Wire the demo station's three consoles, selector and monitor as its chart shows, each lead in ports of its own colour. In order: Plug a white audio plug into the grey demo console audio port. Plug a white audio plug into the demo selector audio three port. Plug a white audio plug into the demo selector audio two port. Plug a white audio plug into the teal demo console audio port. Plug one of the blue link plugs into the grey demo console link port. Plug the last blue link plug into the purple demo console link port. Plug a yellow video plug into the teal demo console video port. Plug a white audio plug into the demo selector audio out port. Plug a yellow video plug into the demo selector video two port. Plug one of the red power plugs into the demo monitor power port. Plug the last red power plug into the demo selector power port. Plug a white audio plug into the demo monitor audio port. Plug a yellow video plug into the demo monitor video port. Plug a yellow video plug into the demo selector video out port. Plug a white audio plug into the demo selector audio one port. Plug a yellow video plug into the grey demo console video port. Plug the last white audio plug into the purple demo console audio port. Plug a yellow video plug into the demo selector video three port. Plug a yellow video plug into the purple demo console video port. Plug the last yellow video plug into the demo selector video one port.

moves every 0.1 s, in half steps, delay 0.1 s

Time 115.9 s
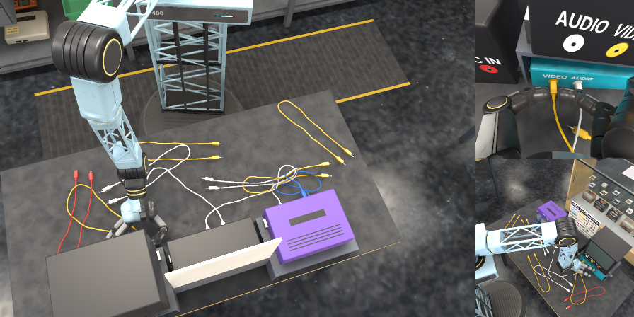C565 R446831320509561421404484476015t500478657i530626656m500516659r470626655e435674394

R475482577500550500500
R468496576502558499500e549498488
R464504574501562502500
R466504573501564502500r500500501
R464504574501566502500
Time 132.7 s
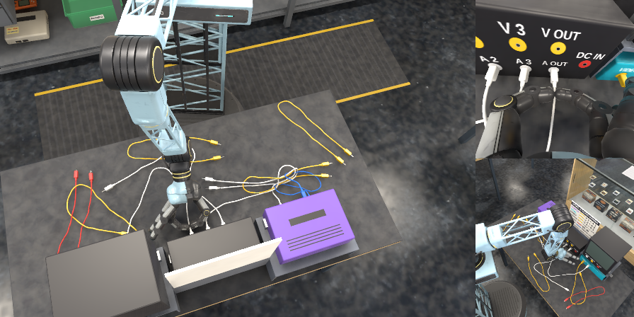C565 R482834335514561422404490475000t500488657i530625657m500509660r470624658e459677388

R509496467t500504498i500493506m500490495r500496504
R508494470t500506499i500493506m500487494r500492506
R508494470i500492506m500487494r500492506
R505494476i500492506r500492506
R503494485i500492506r500492505
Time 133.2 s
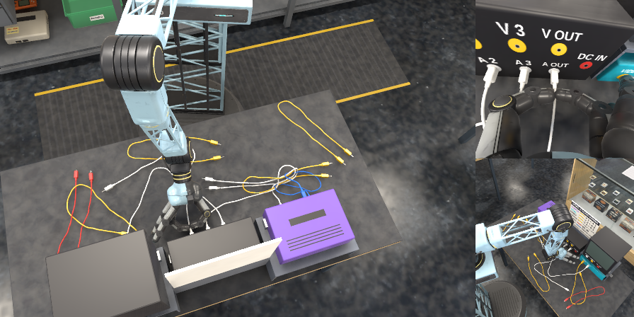C565 R483835334514562422404490474000t500489653i530618663m500509658r470615665e459677388

R501494490i500492505r500492505
R500494493i500492505r500492505
R500494493i500492505r500492505
Ri500492505r500492504
Ri500492505r500495502
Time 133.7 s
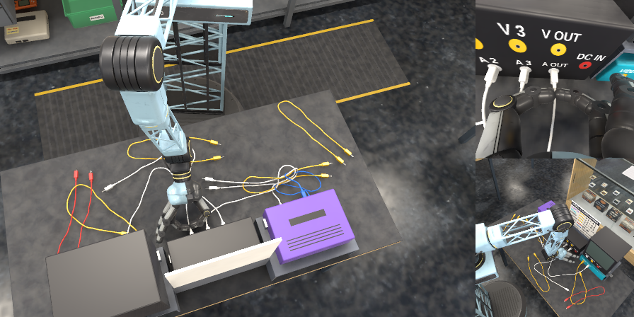C565 R483834335514561422404490475000t500489654i530606671m500509659r470604672e459677388

Ri500494503r500497501
Rr500496502
Rt500503500i500501499m500490494r500499500
R500496493500502500500t500496502i500513492m500500498r500511494
Rt500488503i500517490m500512500r500521487
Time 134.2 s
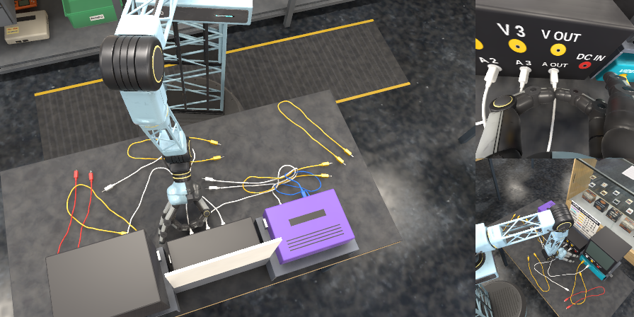C565 R482834335514561422404490475000t500489654i530598675m500509659r470597675e459677388

R502496492500500500500t500485504i500516490m500516501r500521486
R501490502500498500500t500484504i500516489m500516501r500516489
R497480515i500512490m500508501r500510492
R479472531501496502500r500506495
R453466534501490502500t500498501
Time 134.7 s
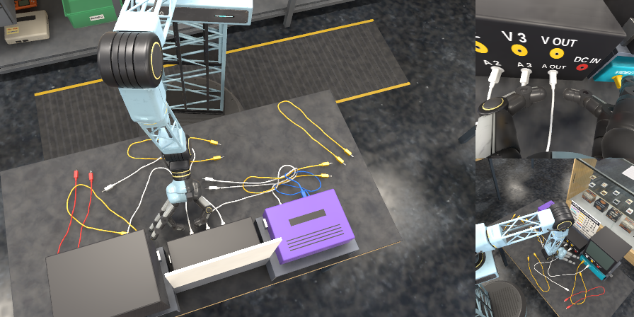C565 R482831336514562422404490474029t500473658i530622659m500525660r470622659e458674389

R420472526501482502500t500501500m500499500e429468518
R390484511504474502500e407478524
R378492497504470502500e396484528
R377496495505468504500e394494532
R381496498505468504500e405496532
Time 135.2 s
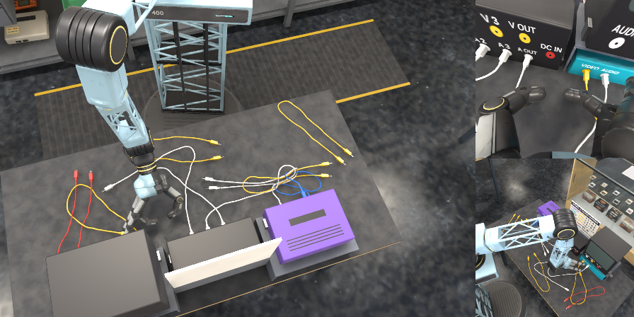C565 R458826340527564428411488455028t500473658i530625657m500524660r470621660e440666394

R380496496503468505500e440502521
R380498496503468505500e477514504
R386500495503472505500e479522500
R395502494503478505500e468528505
R423516492502486503500e470540501
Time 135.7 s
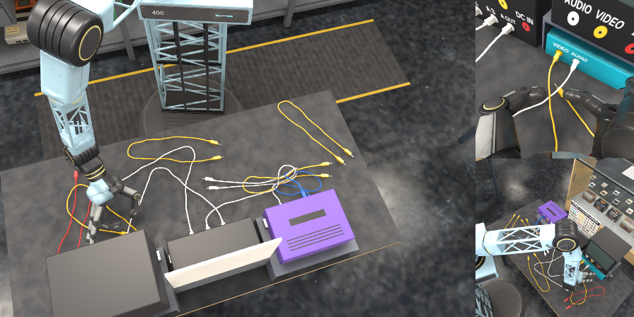C565 R427825339542568440428486433028t500473658i530625657m500524660r470621660e425666399

R463532489501492502500e486550492
R492530491
R502514496
hold
hold
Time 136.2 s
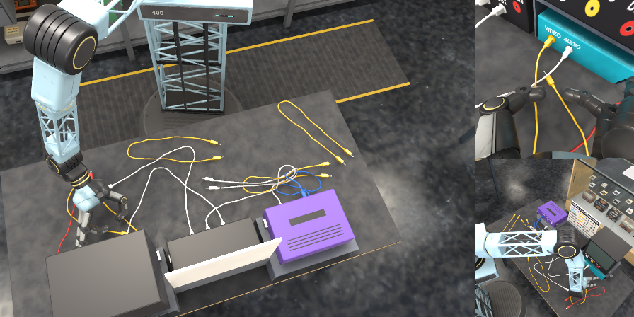C565 R420830337545569443432486428028t500473658i530625656m500524660r470621660e421673399

hold
hold
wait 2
R501500502
hold
hold
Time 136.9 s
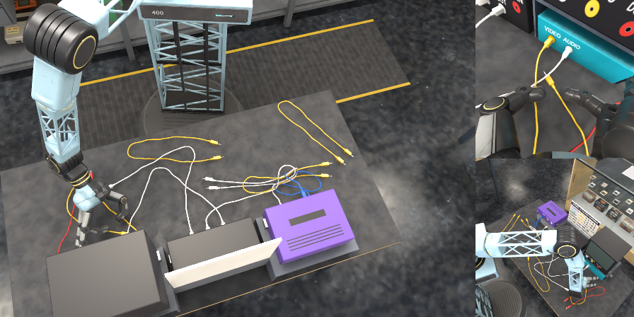C565 R420830337545569443431486429028t500473658i530625656m500524660r470621660e421673399

R515514489t500499500m500501500
R528526477t500496500m500505500
R528536477
R516536488
R507530496
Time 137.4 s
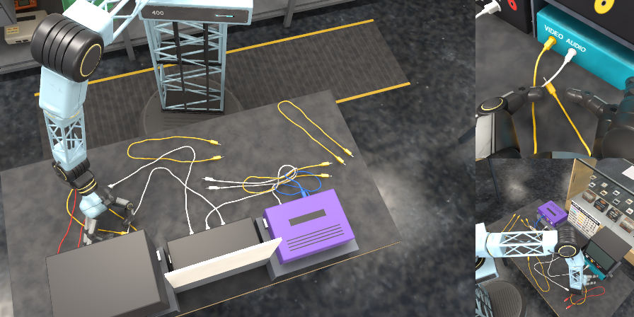C565 R424836333545569443432486429035t500470658i530625656m500528660r470621660e423677397

R503524501
hold
R499506503t500499501
hold
hold
Rt500498502r500505496
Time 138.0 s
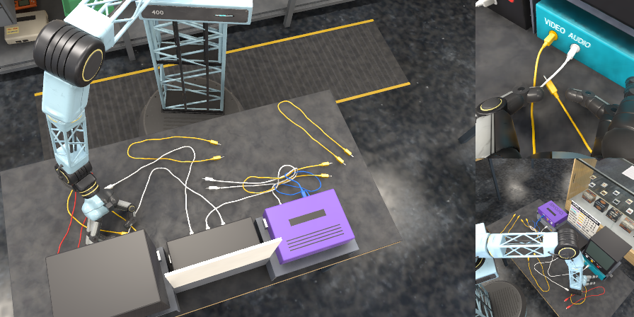C565 R425839332545569443431486429036t500470657i530625656m500529660r470621660e423681397

Rt500501501m500498500r500503497
R501506502498500501500t500505501m500495500r500503497
Rm500495500
Rm500495500
Rt500499500m500495500
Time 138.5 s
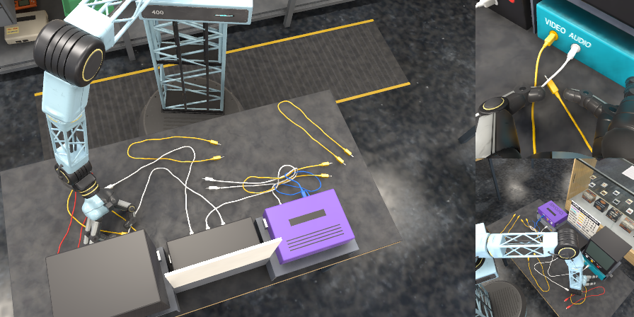C565 R425839332545569444431487429030t500472658i530625656m500525660r470625657e423681397

Rt500498500m500495500
Rm500495500
Rm500495500
Rm500495500
Rm500495500
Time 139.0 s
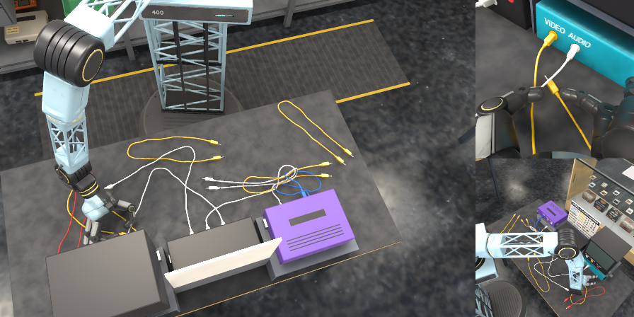C565 R425839332545569444431487429024t500471657i530625656m500518660r470625657e423681397

Rm500495500
Rm500495500
Rm500495500
Rm500494500
R499504503t500504500i500499501m500497498r500499501
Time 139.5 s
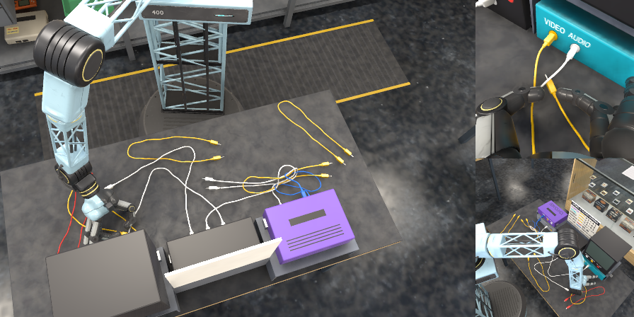C565 R425839332545569443431487429017t500471657i530625656m500511661r470625657e423681397

R498494504t500508499i500496504m500493496r500495504
R494482506498498501500t500509499i500495505m500494496r500493506
R480476509498494501500i500493506m500494497r500493506
R468480516498492501500t500506499i500493506m500495498r500493506
R462498518498492501500t500505498i500496503m500495498r500493505
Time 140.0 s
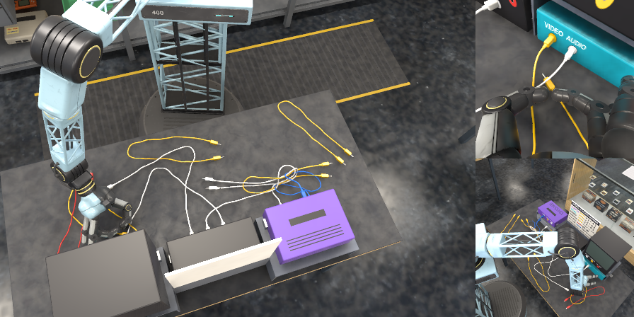C565 R422835333546569444433486427002t500479657i530619662m500504657r470618663e422679397

R463516517500492500500t500502501i500507494m500502503r500508494
R473524513500494500500t500504502m500505504
R484522509499496498500t500505502
R492514507t500506501
Rt500506500m500500501
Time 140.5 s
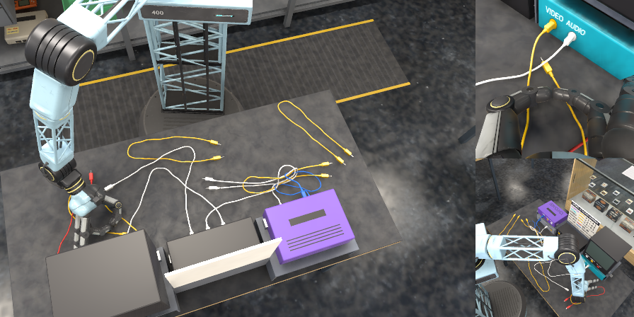C565 R415839337550569447437486423000t500484658i530624657m500506660r470624658e417683399

R499502503t500506499m500496500
Rt500506499
Rt500501499m500503499
Rt500497499m500507499r500501499
R498500501502502499500t500492498m500510499
Rt500487498m500511500r500501498
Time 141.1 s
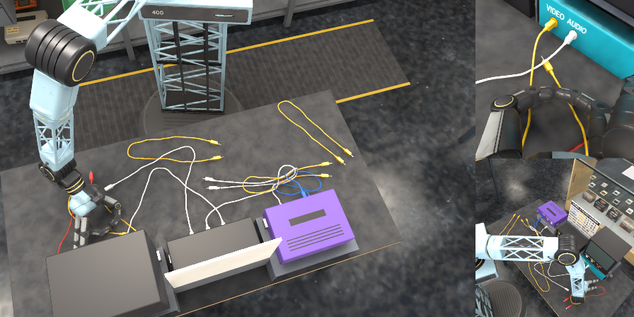C565 R415839337549569447437485423000t500487659i530625657m500509660r470624658e417684399

R499500503500500500500t500487499
Rt500493500r500503496
R501498502r500503496
R501484502r500504495
R500468500504500502500t500501501r500504494
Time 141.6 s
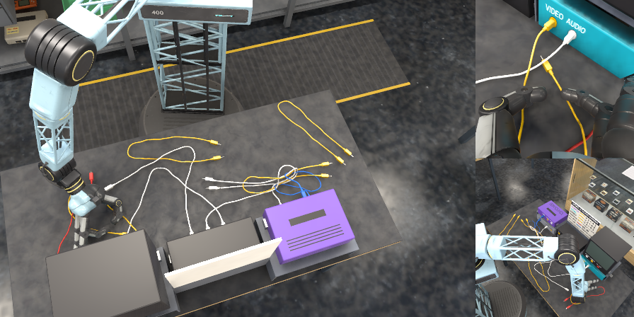C565 R415839337549569447437486424022t500475657i530625657m500520660r470622659e417683399

R500452493518500510500t500502501r500504496
R501452486533500520500t500503501r500503497
R502490480541500527500t500502500
R503534482541498527500r500503497
R501552486531498521500r500503497
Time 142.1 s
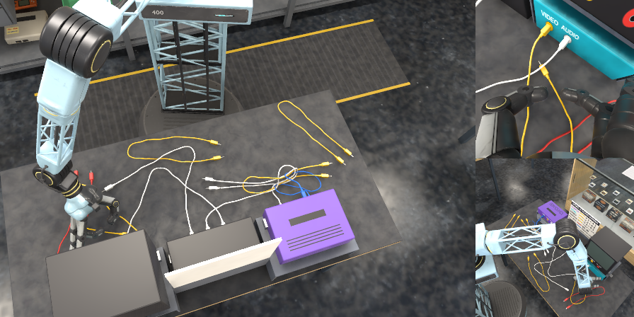C565 R414831334540583462438494422020t500477658i530625657m500520660r470621660e433671395

R500544493521500516500r500503497
R501532502511500510500r500503497
R502528503r500499500
R499526503503500498500r500499500
Rr500499501
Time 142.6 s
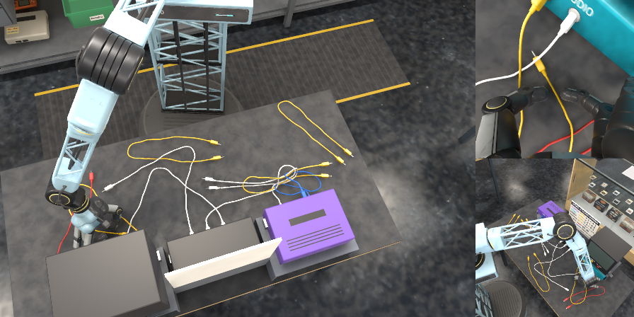C565 R414839333527593475439497421020t500477658i530625657m500520660r470623658e446679390

hold
Rr500499500
Rt500501500m500498500r500502498
Rt500505501m500495500
Rm500495500r500501499
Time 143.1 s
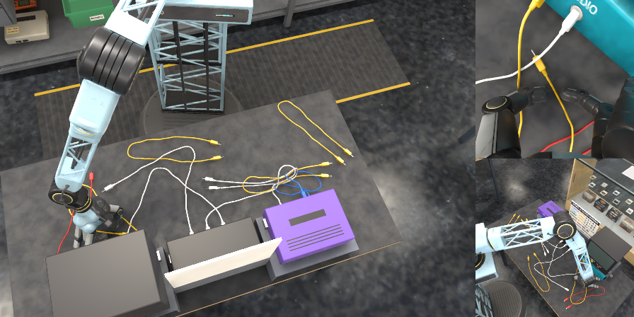C565 R414840333525593475439495421019t500477657i530625657m500519660r470624658e447678389

Rm500495500
Rt500503500m500495500
Rt500503500m500495500
Rt500503500m500495500
Rt500504500m500495500
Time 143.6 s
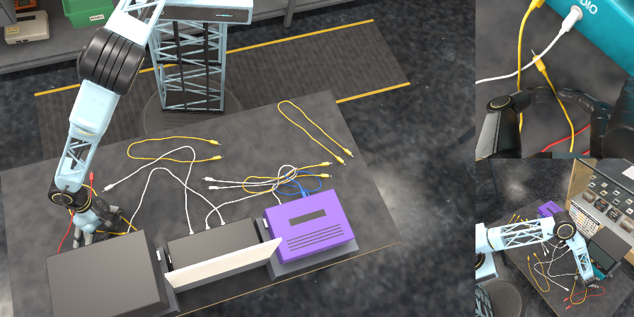C565 R414840333526593475440495421005t500483658i530625657m500512660r470625657e447678389

Rt500504500m500495500
Rt500504500m500494500
Rt500504500m500494499
Rt500504500m500495499
Rt500500499m500498499
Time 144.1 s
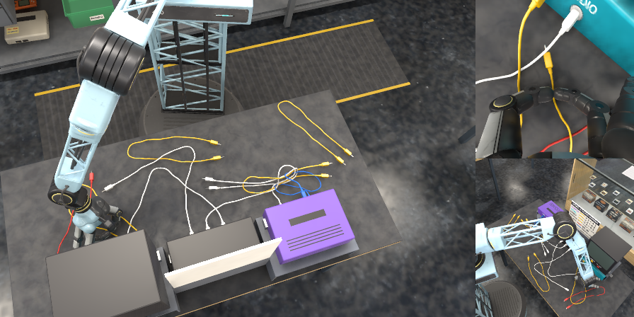C565 R414840333526593475440496420000t500487658i530625657m500506661r470625657e447678389

Rt500503498i500499501m500493496r500498501
Rt500507496i500495504m500488492r500495505
Rt500509495i500491508m500484490r500491508
Rr500489509
Ri500492506r500490508
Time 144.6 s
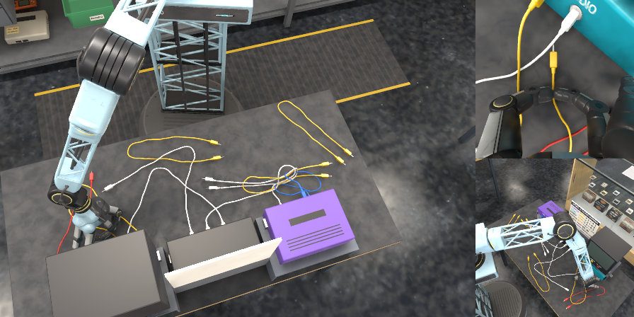C565 R414840333526593475440495420000t500487658i530619662m500506661r470625657e447678389

R499512503i500492506
R491510512t500510494i500492506r500492506
R480506521i500492505
R467504531i500496503
R461504537
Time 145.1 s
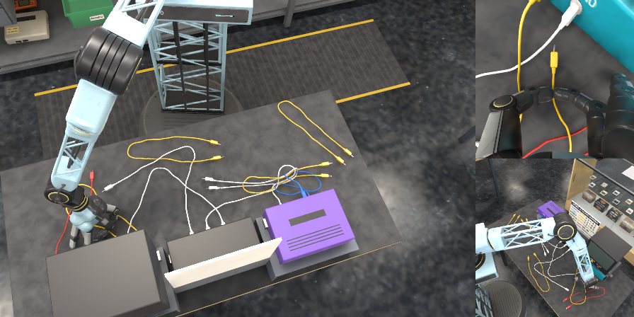C565 R411840334527593475440496420000t500487658i530607671m500505661r470623658e446678390

R465506535i500498501
R473508530i500500499r500492506
R484508521
hold
hold
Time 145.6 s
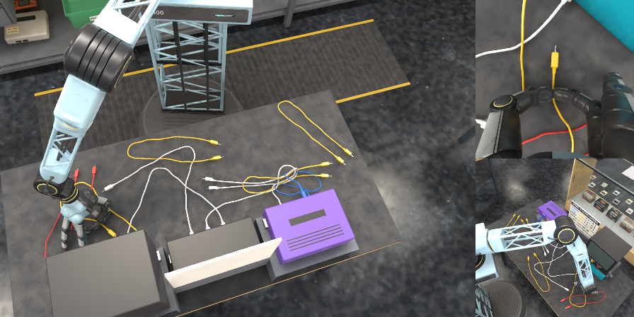C565 R405839340528593476440497420000t500487658i530602674m500506661r470623658e440678391

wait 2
Rt500508495i500503498m500487491r500495504
R499508505t500499497i500513491m500500495r500497502
Rt500490500i500520485m500514499r500499501
R499506505t500486501i500519486m500519500
Rt500487501i500513490m500518501r500499501
R500502504504504495500t500493500m500509500r500501500
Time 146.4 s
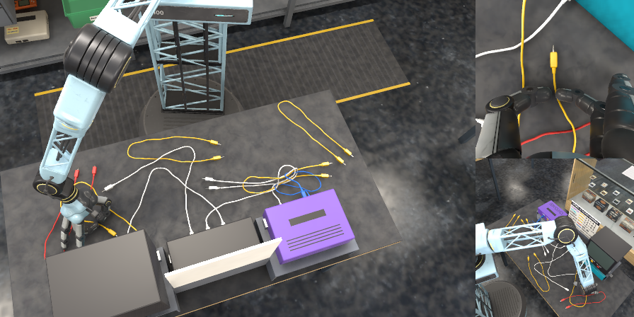C565 R405839341528593476440498420012t500480658i530613667m500515659r470624657e440678391

R499490505501504495500i500506495m500503500r500499502
R500474504498502492500r500500501
R499458503482500481500i500505496e458486515
R503450501464498470500i500505496e416486531
R510464497454498464500i500505496
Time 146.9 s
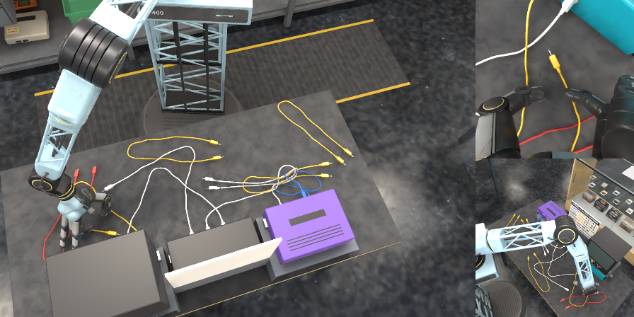C565 R405834341534590471439497421028t500473657i530618662m500525660r470624657e436674393

R518482487451496464500i500504496
R522510482462496471500i500503497r500502498
R520528486476498482500
R514524492487500489500
R506510499
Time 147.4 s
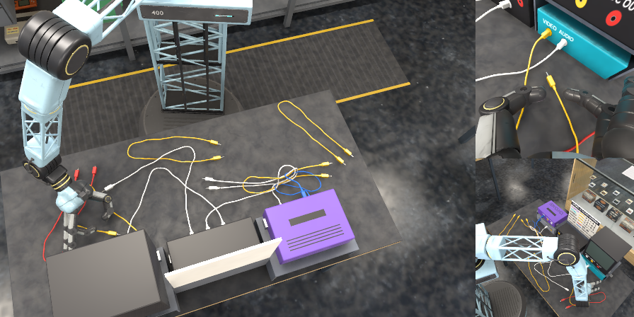C565 R410831337554565446440486422028t500473658i530624657m500525660r470623659e414681401

hold
hold
R525518483500476500500t500502500m500498500r500502498
R545534469500456500500t500505500m500495500
R536536474500466500500
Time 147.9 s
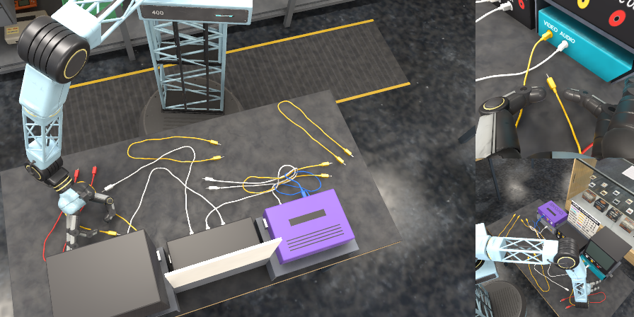C565 R412833335559562448444485418028t500473658i530624657m500524660r470623659e414686400

R514524492m500495500
R499514505t500503500m500495500
R499514503t500503500m500495500
R500510500t500503500m500495500
Rt500504500m500495500
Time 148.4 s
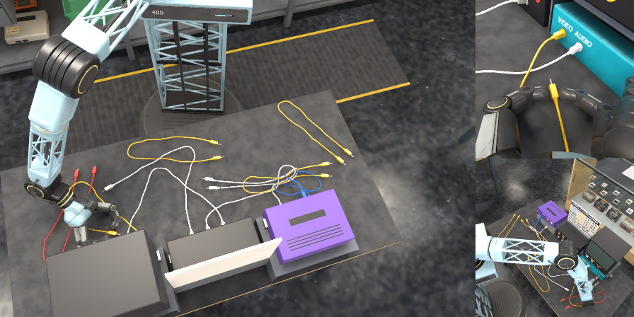C565 R417839332566562458457486411015t500478657i530625657m500517660r470622659e416696398

Rm500495500
Rt500499500m500499499
Rt500507496i500496503m500488492r500500499
Rt500515491i500493506m500476483r500497503
Rt500521487i500493506m500470477r500493506
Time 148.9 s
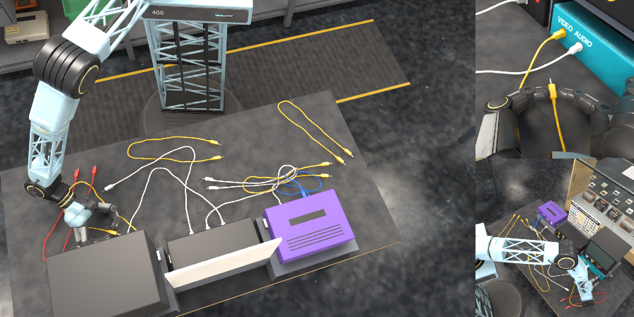C565 R417839332566562458457486411009t500480657i530624658m500513659r470622659e417696398

R501506502i500492506m500472480r500491508
R501500502t500522487i500492506m500471480r500490508
R501490502i500492506
R501476502i500492505m500470479
R501466502i500492505r500492506
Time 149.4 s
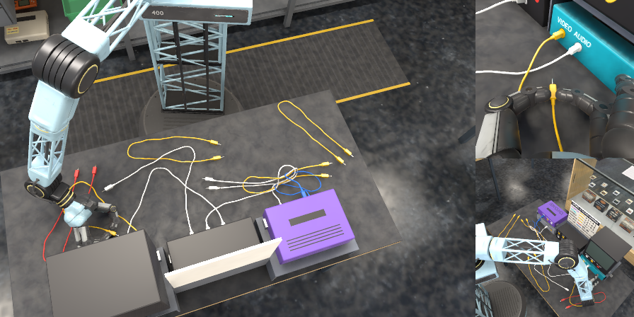C565 R416839332566562457457485411006t500482657i530612667m500511658r470616664e417694398

R501462502t500518488i500492505m500473482r500494504
R501464502t500515490i500492505m500478486r500493505
R502478503t500512493i500491504m500483491r500494504
Rt500510494i500492504m500486493
R499500503r500500499
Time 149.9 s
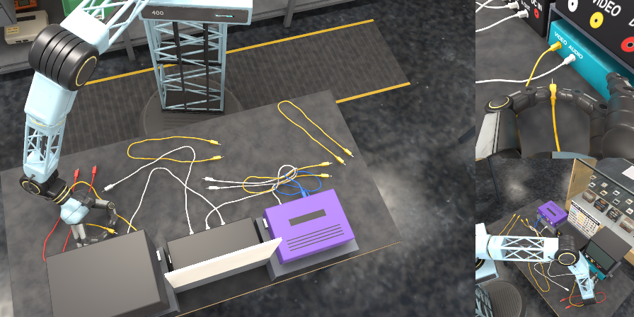C565 R417830332566562458457485411006t500482657i530600674m500511659r470606672e418686398

Ri500496502r500502498
hold
Ri500499500r500505497
R505496509
R514486520
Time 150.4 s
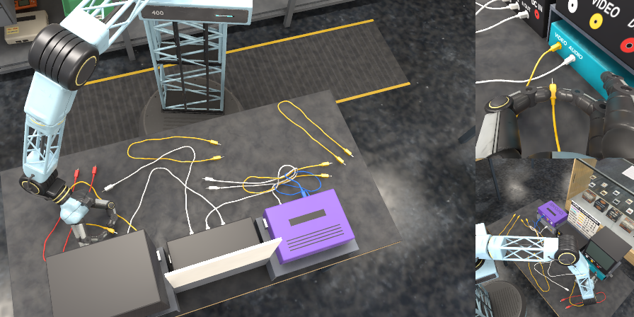C565 R417830332566562458457485411006t500482658i530593677m500511659r470601674e418687398

R529480538500504500500
R546482559500510500500
R564486574500516500500
R581488580501522502500
R594488577501526502500
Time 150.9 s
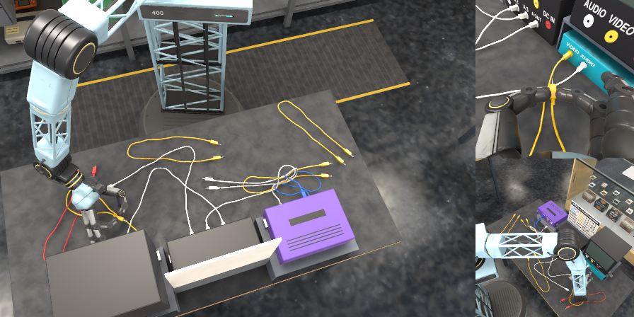C565 R426826343563562453450485415006t500482658i530594677m500511659r470606671e420675399

R605486568500530500500e518460503
R610486558502530499500e522468501
R609488548502530499500e534480491
R607488540500530500500t500511493i500501500m500485492r500501499e556490481
R609488531501530502500t500510493m500486493e577498473
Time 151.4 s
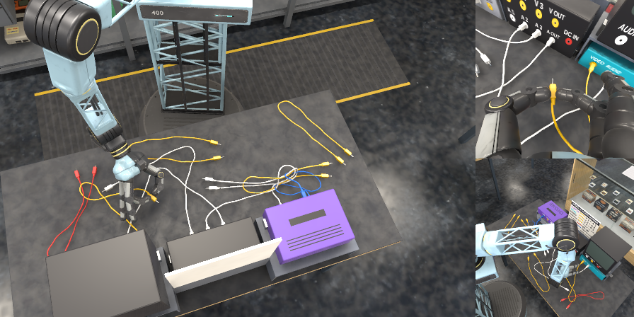C565 R453822359547563437429485432006t500482658i530594677m500511659r470607671e426663400

R612490521501532502500t500511493m500485492e594502471
R614490510500532500500t500514491m500481489e603504470
R617490494500532500500t500516489m500478486
R619488477501532502500t500518488m500474483
R615490458501530502500t500520486m500471480
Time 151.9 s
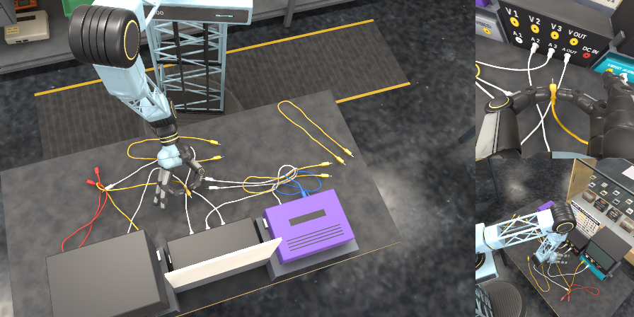C565 R482819362526563427412484455006t500482657i530595677m500511659r470603674e450662393

R605494446500526500500t500521485m500470479
R582498443500520500500t500523484m500469478
R557500446500514500500
R533502453498508501500
R518504464498504501500
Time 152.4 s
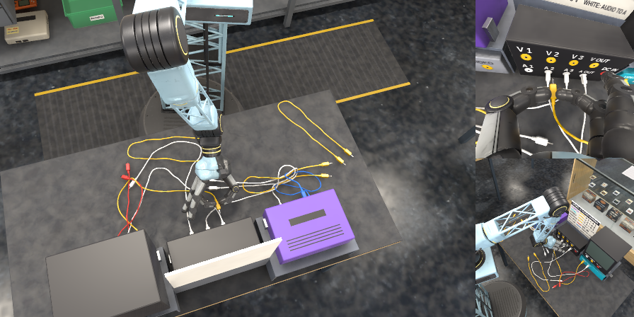C565 R506818349510564424405484474006t500482658i530595677m500511659r470603674e473661391

R508502479t500521485i500499500m500470479
Rt500519487m500472483
Rt500516489i500497501m500477487r500502498
Rt500513492i500495502m500482491r500502499
Rt500511493i500497501m500485493r500503498
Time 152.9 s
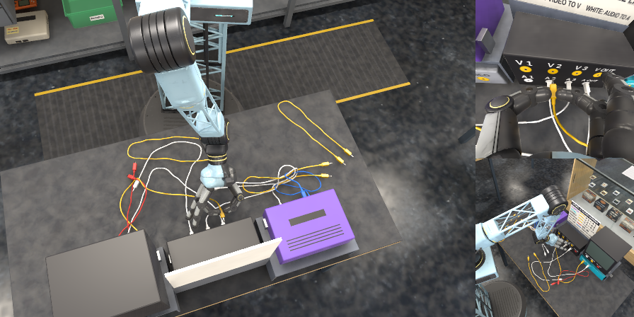C565 R508818344508564423404483476006t500482658i530593677m500511660r470602674e476662391

Ri500499500r500506497
R498500501500502500500t500512492i500502499r500505497
R497502502
Ri500503499
hold
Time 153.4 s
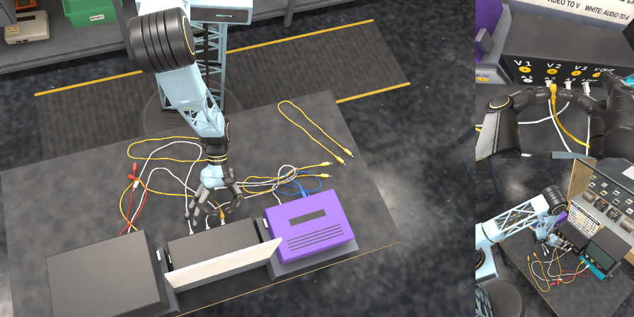C565 R508818344508564423404483477006t500482658i530592677m500512660r470607671e476662391

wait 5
Ri500512494r500508494
Ri500521488r500509493
Ri500520488
Ri500519486r500508494
Ri500515488
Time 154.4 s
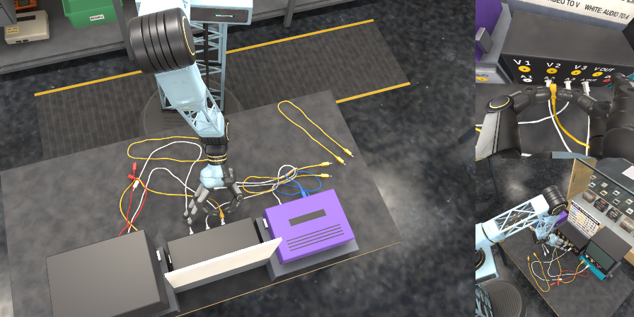C565 R508818344508564423404483477006t500482658i530611668m500512660r470610669e476662391

Rr500508494
Ri500506495r500507494
Rr500508493
hold
hold
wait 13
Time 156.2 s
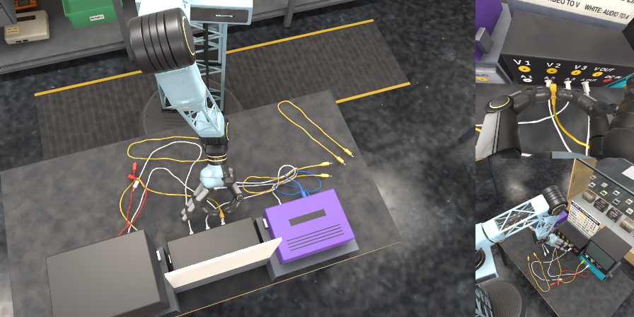C565 R508818344508564423404483477006t500482658i530626656m500512660r470619662e476662391

hold
hold
hold
R505498493497502499500
R509496483497504499500
R508498486
